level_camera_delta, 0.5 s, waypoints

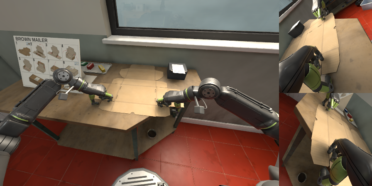R 142 427 319, -9 99 5, -90 -10 42, 29, tips 16 16 107, 16 77 107, 6 44 74, -10 40 66, -21 39 59. L -198 423 359, 11 99 1, -98 11 -18, 29, tips 16 -17 107, 16 -77 107, 6 -43 74, -10 -40 66, -22 -40 60. Base. Head -5 44. Camera 423, 0 69 72, 100 0 0

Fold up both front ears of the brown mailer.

R489501501499500499501t500500500i500500501m500500500r500500499l500500500 L511501498500500500501t500500500i500500499m500500500r499500500l500500500
